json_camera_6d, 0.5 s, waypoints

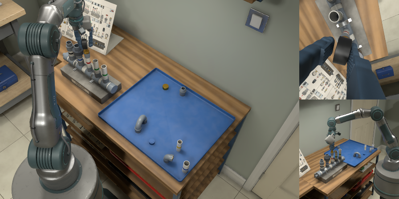R -325 -264 1414, -1 63 78, -99 12 -10, 30. Base. Camera 1209, 1 -63 -78
{"arm": {"position": [-0.325, -0.264, 1.414], "rotation": [0.156, 0.770, -0.619, -0.988, 0.118, -0.102], "gripper": 0.030}, "base": [0.000, 0.000, 0.000]}

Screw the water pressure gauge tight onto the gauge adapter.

{"arm": {"position": [-0.322, -0.262, 1.416], "rotation": [0.156, 0.768, -0.621, -0.988, 0.118, -0.103], "gripper": 0.012}, "base": [0.000, 0.000, 0.000]}
